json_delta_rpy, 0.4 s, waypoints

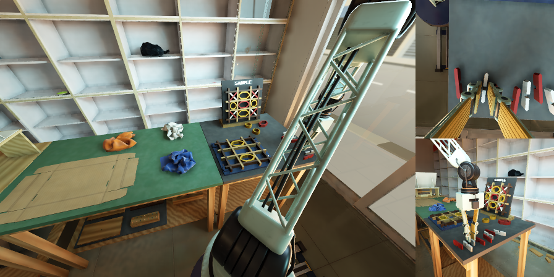R 28 -810 38, 0 0 -100, 77 -64 0, 18. Base. Camera 37 145 651, 52 -59 -61, -75 -66 0

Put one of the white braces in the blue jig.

{"arm": {"position": {"x": 0.1, "y": 0.1, "z": 0.6}, "rotation": {"roll": -0.1, "pitch": 0.0, "yaw": 0.0}, "grip": 0.00}, "base": {"forward": 0.2, "left": -0.1, "turn_left": 0.0}}
